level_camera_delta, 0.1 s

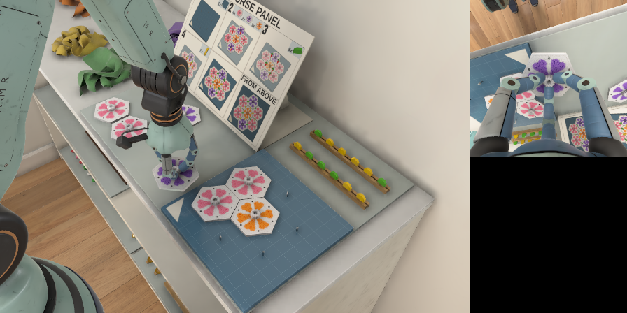R -132 690 611, -1 100 1, 12 -1 99, 15, tips 0 -15 146, 14 8 146, -14 8 146. Base. Camera 776, 0 73 68, 100 1 0

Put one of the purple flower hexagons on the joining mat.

R531500455499491499485t500510495i488493494m513492493 B500500500
